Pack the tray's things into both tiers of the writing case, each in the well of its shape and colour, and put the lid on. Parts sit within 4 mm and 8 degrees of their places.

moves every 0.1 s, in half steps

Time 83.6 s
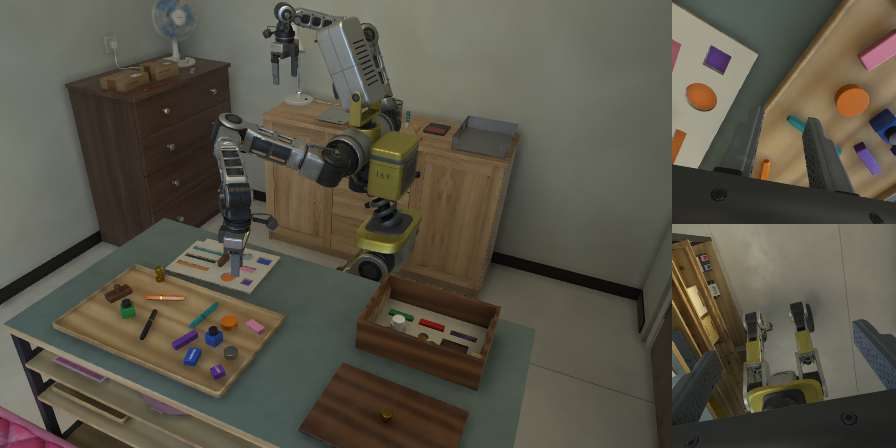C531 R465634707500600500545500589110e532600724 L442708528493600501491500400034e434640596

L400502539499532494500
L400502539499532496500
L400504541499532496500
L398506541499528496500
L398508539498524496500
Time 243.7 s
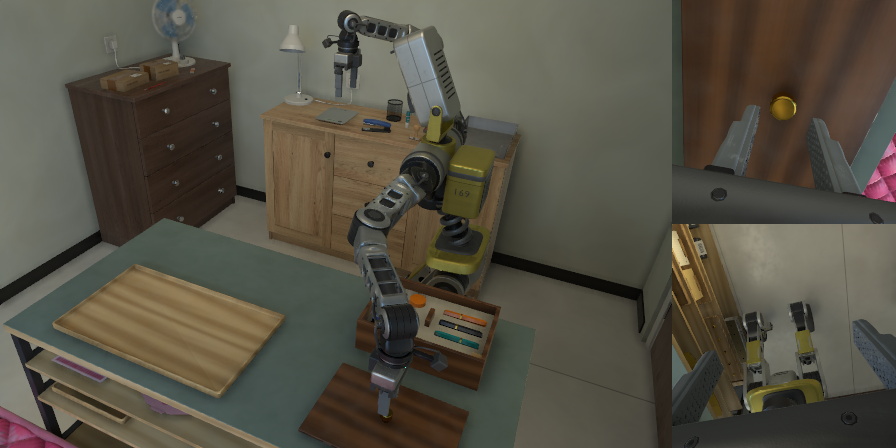C531 R517634678500600500542500591110e583600697 L534720432500600501454501411041e526660503

L502502500
hold
L500500500
L500502500
L500516502
L501532504
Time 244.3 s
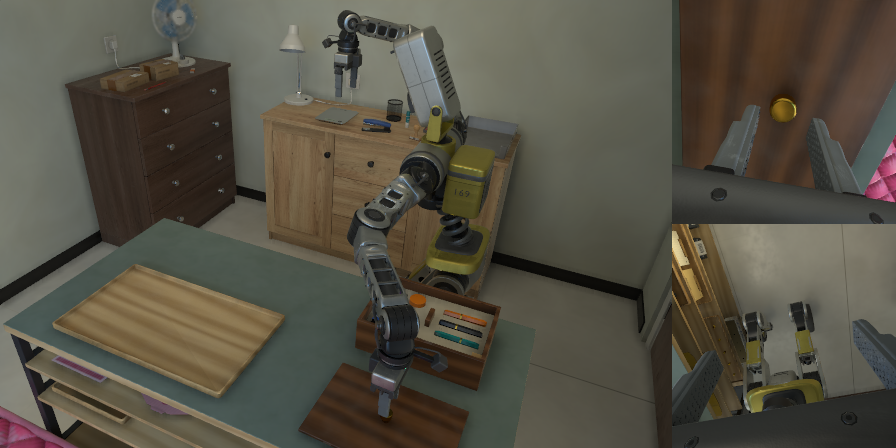C531 R517634678500600500542500591110e583600697 L535721432500600500454500411041e525660503

L500540502
L500542500
L500534500
L500524500
L500512500
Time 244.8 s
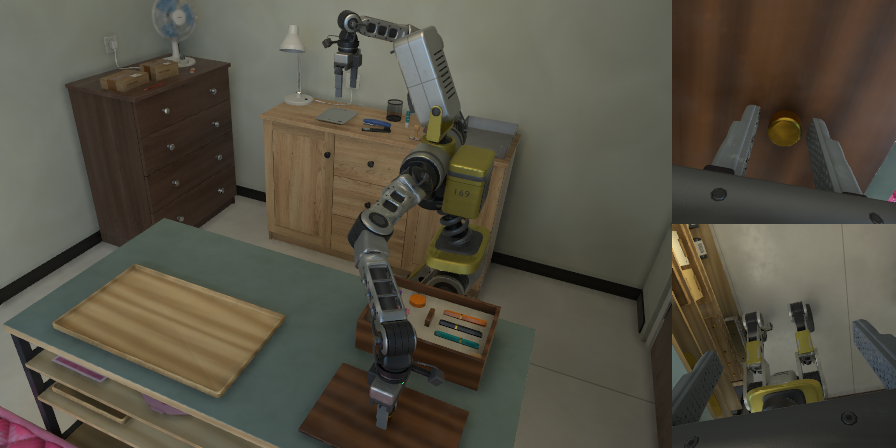C531 R517634678500600500542500591110e583600697 L535731432500600501454500411041e526662502

hold
hold
L500500500500498500474
hold
hold
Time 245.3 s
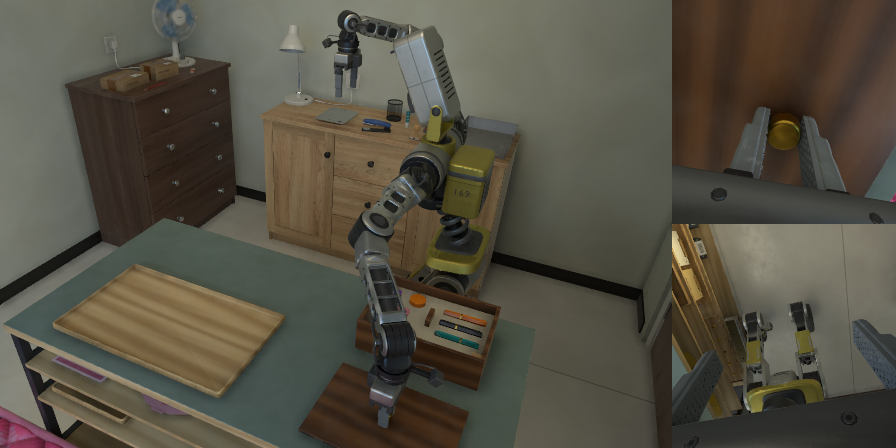C531 R517634678500600500542500591110e583600697 L535731432500600500454500411025e527662502

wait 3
L500486500
L500470500
L500448502
L503430508
L511416523
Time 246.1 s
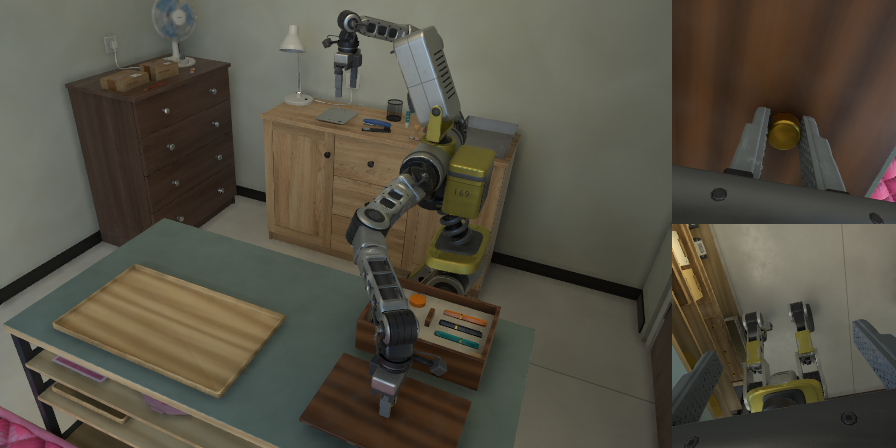C531 R517634678500600500542500591110e583600697 L535722432499600500455500411025e524659503

L521410542
L534422562
L543440581
L548462593500500498500
L551478596498498498500
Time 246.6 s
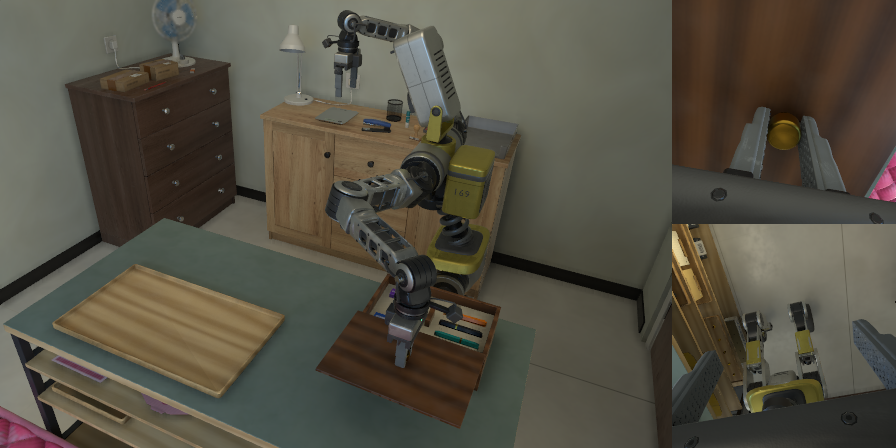C531 R517634678500600500542500591110e583600697 L544704450499600499454499411025e511647515

L553490598
L553494600500498498500
L555498600
L553500600500498498500
L553502596
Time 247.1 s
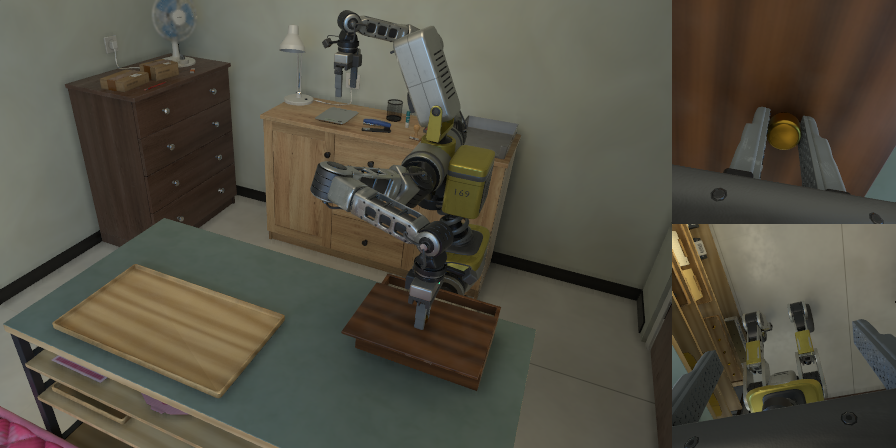C531 R517634678500600500542500591110e583600697 L556703474500600497456498410025e504641526

L550504592
L542508575500500498500
L529510553
L515508526
hold
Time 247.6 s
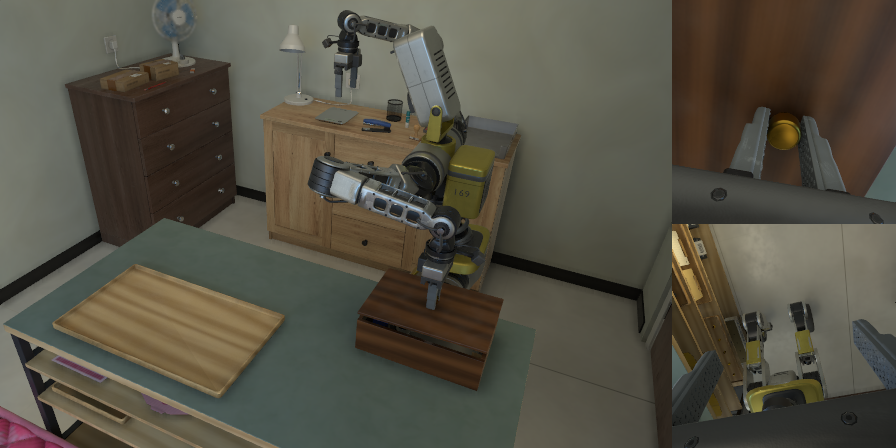C531 R517634678500600500542500591110e583600697 L566705493500600496456497410025e502640528

L502500502
hold
hold
L500506500500500502500
L500514500
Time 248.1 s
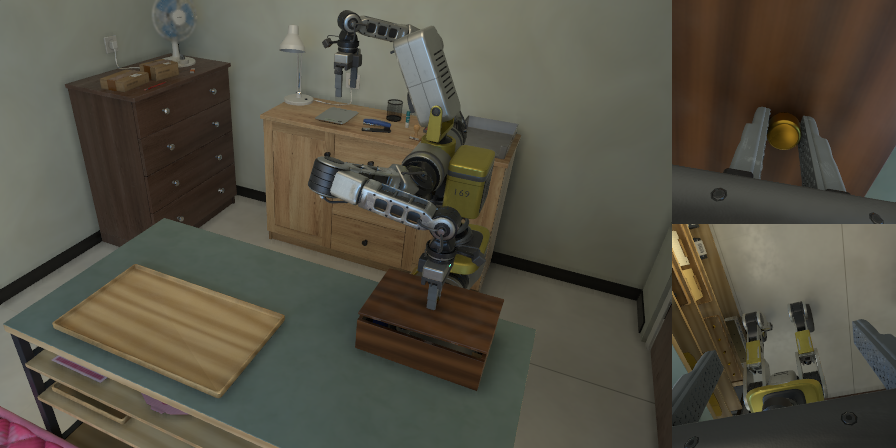C531 R517634678500600500542500591110e583600697 L566706494500600497456497410025e503640528

L500514500
L500508502
L499504508
L497500510
L497500508500500502500
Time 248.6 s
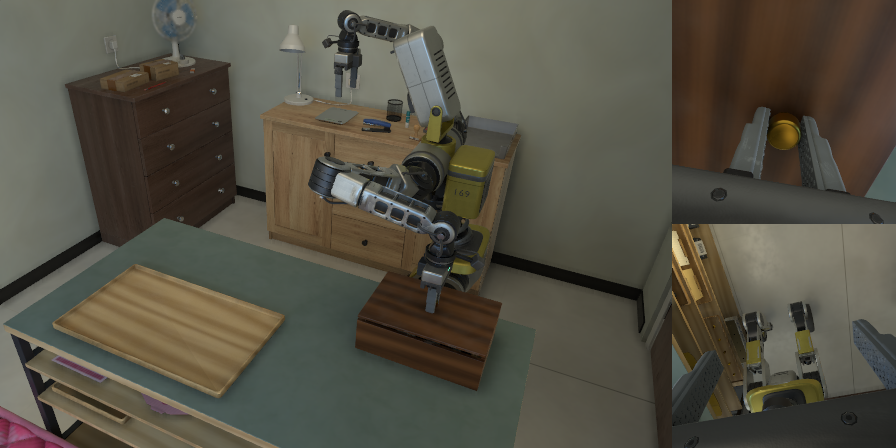C531 R517634678500600500542500591110e583600697 L566709495500600497456497410025e503640528

L499502504502500502500
L500504502504500501500
L500506500504500501500
L500506498504500499500
L500504498
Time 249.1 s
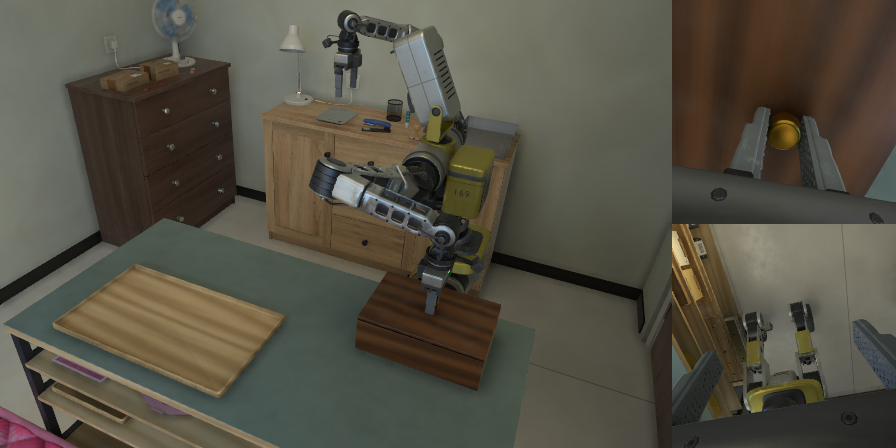C531 R517634678500600500542500591110e583600697 L566710495499600500456499410025e503640527

L502500498502500500500
hold
hold
L500500500
L500502500500500500510
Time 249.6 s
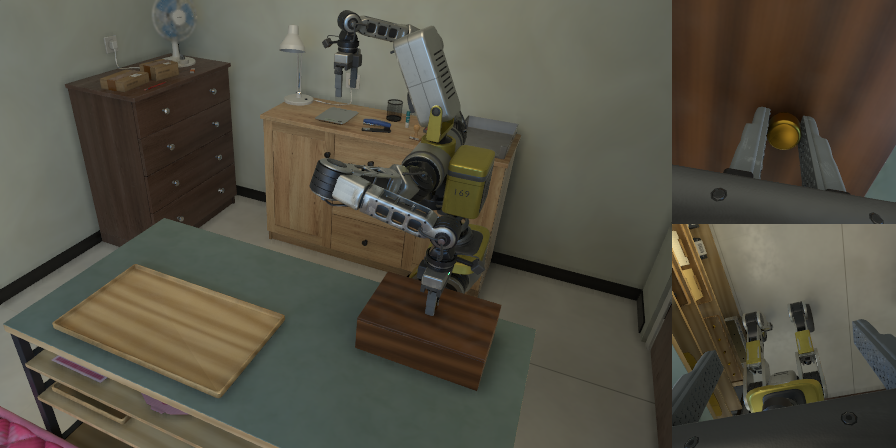C531 R517634678500600500542500591110e583600697 L566710494499600500456500410025e504640526

L500502500500500500508
hold
hold
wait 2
L500486500
L500472500
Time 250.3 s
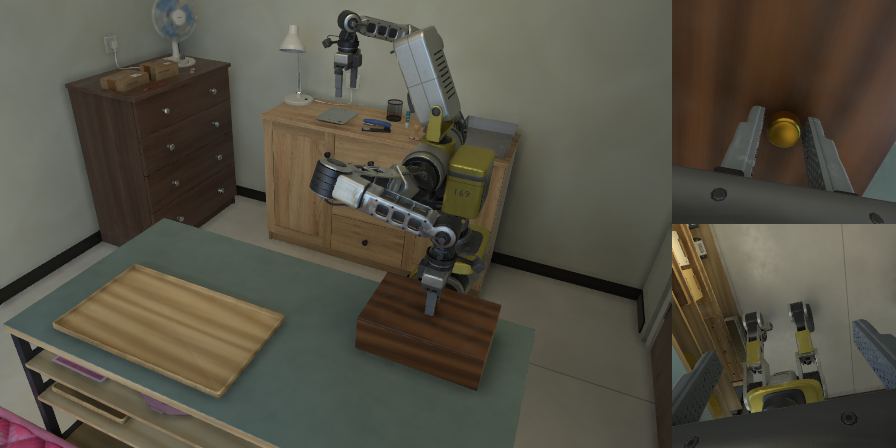C531 R517634678500600500542500591110e583600697 L566709495499600500456500410033e504640526

L500456500
L500440502500500500508
L500422512
L498412529500500500507
L495424555
